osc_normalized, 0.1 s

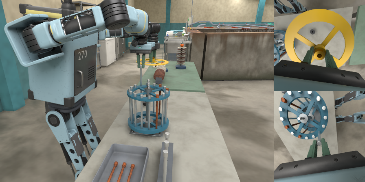R 365 86 339, 0 1 -100, -100 -1 0, 15. L 393 361 325, -1 0 -100, 33 95 0, 37. Base. Camera 559 -950 571, -20 92 -34, 98 20 -1

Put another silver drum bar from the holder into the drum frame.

[-0.001, 0.000, -0.138, 0.000, 0.000, 0.000, 1.00, 0.000, 0.000, 0.000, 0.000, 0.000, 0.000, 0.49, 0.000, 0.000, 0.000]
